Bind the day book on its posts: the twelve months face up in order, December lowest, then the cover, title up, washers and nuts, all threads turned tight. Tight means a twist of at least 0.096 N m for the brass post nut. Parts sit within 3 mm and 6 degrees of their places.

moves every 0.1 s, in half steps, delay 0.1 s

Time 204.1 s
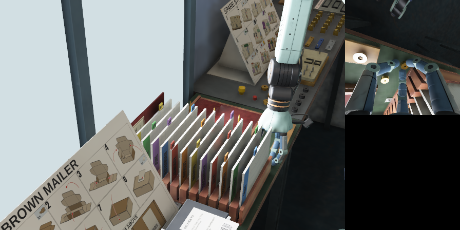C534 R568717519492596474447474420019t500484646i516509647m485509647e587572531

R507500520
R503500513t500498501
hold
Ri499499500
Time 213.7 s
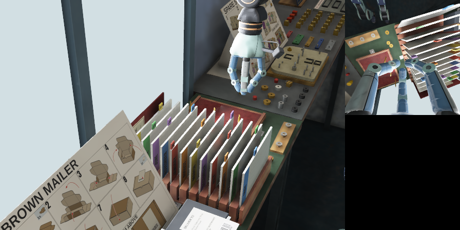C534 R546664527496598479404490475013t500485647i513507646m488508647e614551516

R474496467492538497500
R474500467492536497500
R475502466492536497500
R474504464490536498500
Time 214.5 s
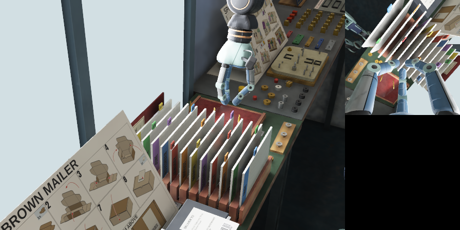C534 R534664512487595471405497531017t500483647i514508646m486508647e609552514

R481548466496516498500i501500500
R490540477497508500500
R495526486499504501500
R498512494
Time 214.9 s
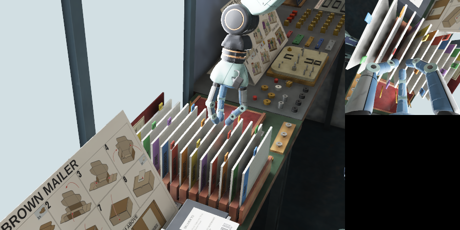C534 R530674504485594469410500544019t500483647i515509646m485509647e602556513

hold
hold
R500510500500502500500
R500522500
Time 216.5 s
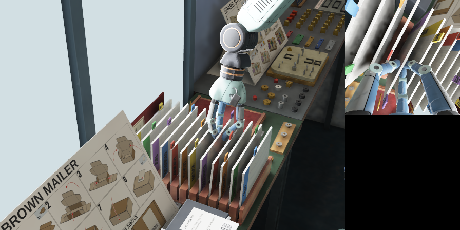C534 R529684503484594470411499546005t500487647i506505647m491505647e595560514

R503470503t500525484i474484477m527484477
R505454509t500524485
R506440513m526484478
R510426523
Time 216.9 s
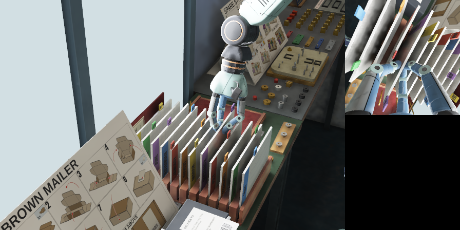C534 R530678504484594470411499546000t500489646i505504645m494505645e600557514

R515418532
R520410538
R523408544499500499500
R521412551493504498500
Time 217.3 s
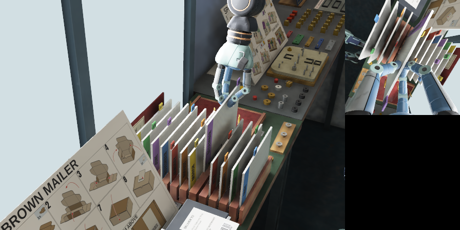C534 R533660510483594470411499546000t500489646i505504645m494504645e612551513

R519428555488508495500
R512458556481514493500
R505492551474520491500
R503508548469522490500
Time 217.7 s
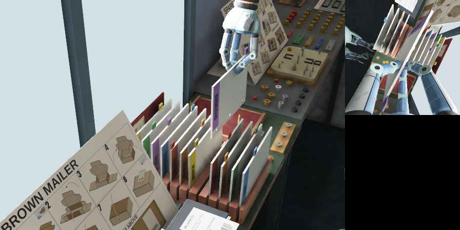C534 R538645522484591462414506551000t500489646i505504645m494504645e619549514

R504510547469522490500
R505510549471522491500
R505510549471522491500
R506510546469522490500
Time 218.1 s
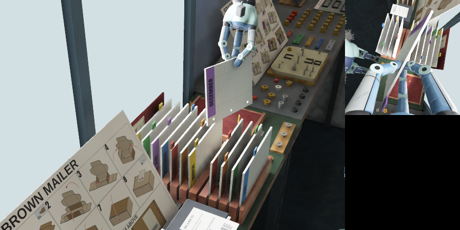C534 R539646532482582445425525561000t500489646i505504645m494505645e612554523

R506510546471522488500
R504510547472522490500
R504510547471522491500
R506510546471522491500
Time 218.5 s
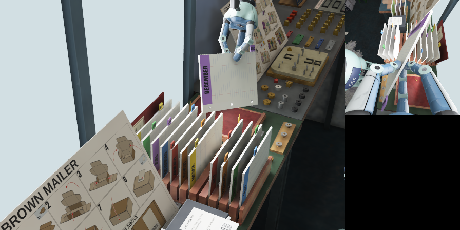C534 R540648542478569431438545565000t500489646i505504645m494505645e607560534

R507510547471522491500
R506508546471522491500
R506510546471522491500
R507514544471522491500
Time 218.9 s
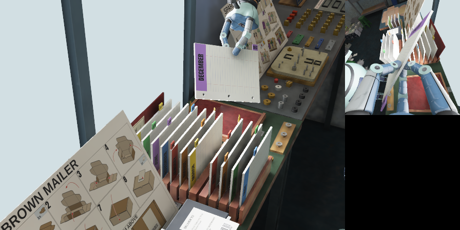C534 R541649552469554422453563562000t500489646i505504645m494505645e605567546

R509518543469522490500
R509526540469522490500
R508534539471522491500
R511544536471522491500
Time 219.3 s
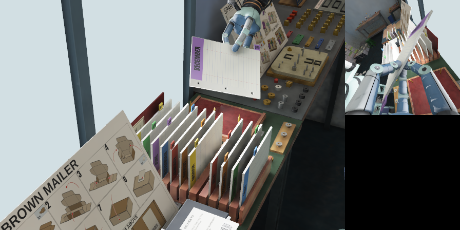C534 R542653562459538417468579552000t500489646i505504645m494505645e604576556

R512552535471522491500
R514560533471522491500
R515566529471522491500
R517574528471522491500
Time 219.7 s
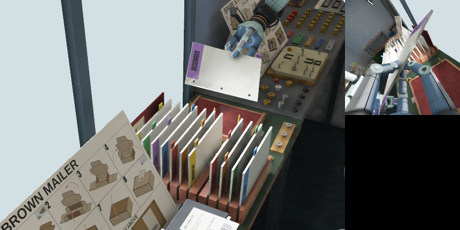C534 R544664570448522418481591537000t500489646i505504645m494505645e604588567

R517578528469522490500
R515576526472522490500
R514574525474522491500
R514564522476518491500
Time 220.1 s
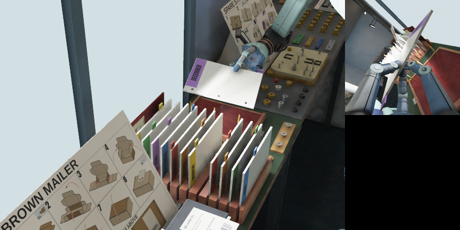C534 R547680577436508424493598517000t500489646i505504645m494505645e606604578

R512554519481514493500
R508536512486510496500
R504522507492508497500
R503510503
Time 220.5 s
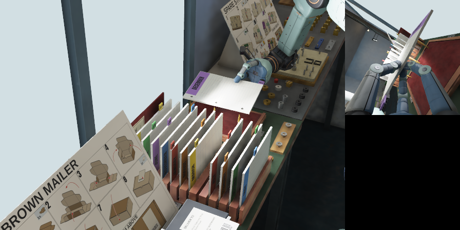C534 R550692581428500431498600502000t500489646i505504645m494505645e608617583

hold
R500500500500500500500
hold
hold
R500506500499502501500
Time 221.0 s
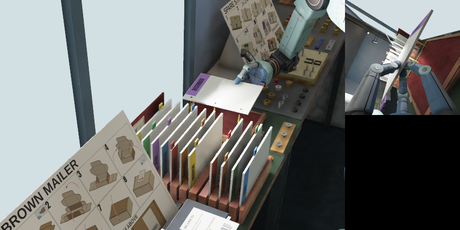C534 R550693582427500432500600501000t500489646i505504645m494505645e609618583

R500512500497504503500
R501514501497504503500
R501512501
R500510500499502501500
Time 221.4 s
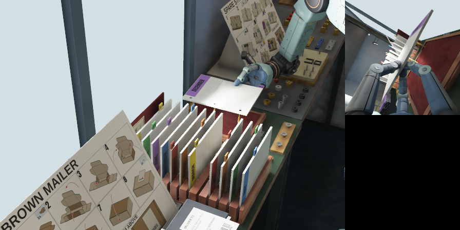C534 R550695582425498434498600499000t500489646i505504645m494505645e609620584

R500512500
R500514500
R500514500
R500512500
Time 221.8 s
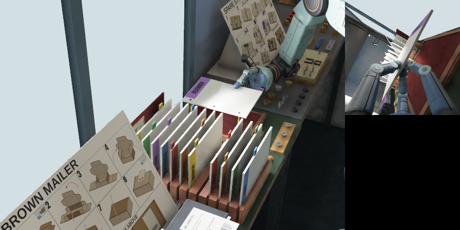C534 R550698582425497434498600499000t500489646i505504645m494505645e609623585

R499510501
R499508499
R500506497
R501504499
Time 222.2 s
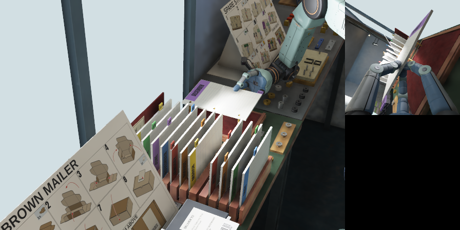C534 R550700582425497434498600499000t500489646i505504645m494505645e609625585

R501504499
R503506500
R501506501
R500506503
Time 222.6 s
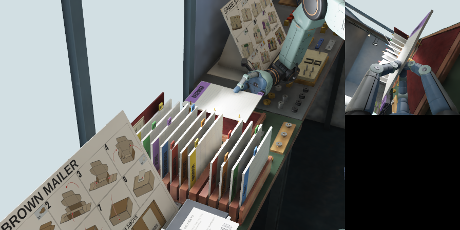C534 R550701582425497434498600499000t500489646i505504645m494505645e609626585

R499504501
R499504501
R497506500
R499506499
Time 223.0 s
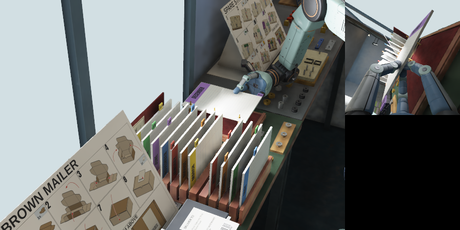C534 R550702582425497434498600499000t500489646i505504645m494505645e609627585

R500506497
hold
R501500501
hold
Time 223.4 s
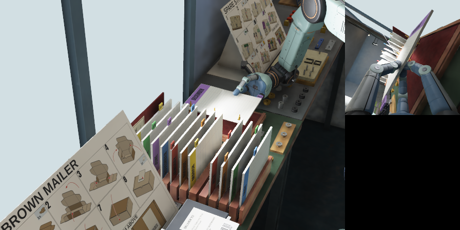C534 R550703582425497434498600499000t500489646i505504645m495505645e608628585

hold
hold
R500504500504500499500t500512493i486491490m514491490
R500510500506500498500t500501500i499500500m501500500
R500514500507500496500t500498500i502501500m498501500
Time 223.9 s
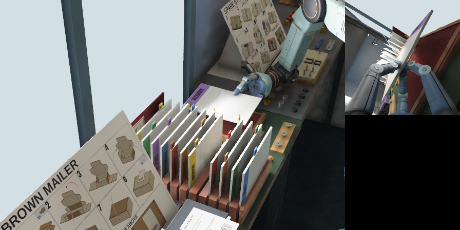C534 R550704582425498434498600500000t500489646i505505645m494505645e609628585

R500514500507500496500t500496500i503502500m497502500
R500510500506500498500t500495499i507503500m495502500
R501510501506500498500t500494499i508503500m494502500
R508504509t500498500i507502501m495502501
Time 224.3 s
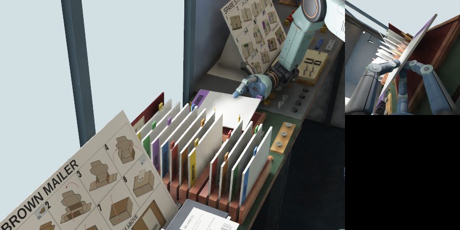C534 R550707582425503434500600505009t500485646i508507646m491507645e609628585

R517498519m496501501
R525498528m498501501
R529496530
R531490532
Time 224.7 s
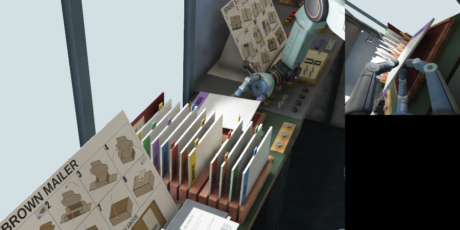C534 R553707586425505434501600506018t500483646i515509646m486508646e611628586

R529480530500498500500m499500500
R519464521507494502500
R507450507515488505500
R491448487522482507500
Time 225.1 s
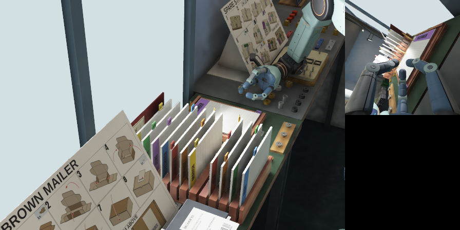C534 R559702592426506433500600508018t500483646i515509647m485509646e616626588

R476452473526478509500
R470456466529476509500
R470456466529476509500
R471456467529478509500
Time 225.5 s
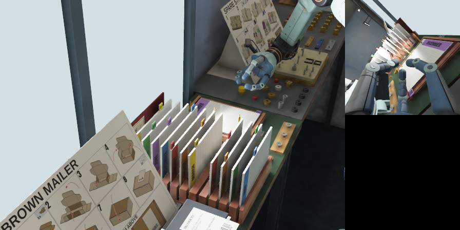C534 R555692586436516425492596527019t500483646i515509647m485509646e611613583

R471456467529478509500
R470456466528476507500
R470456466529476509500
R468456464529476509500
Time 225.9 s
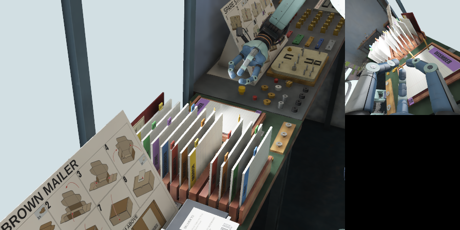C534 R549683579448530420480587545019t500483646i515509647m485509646e605600575

R468458464529476509500
R467464463529478509500
R467468460526478509500
R466470455528476507500
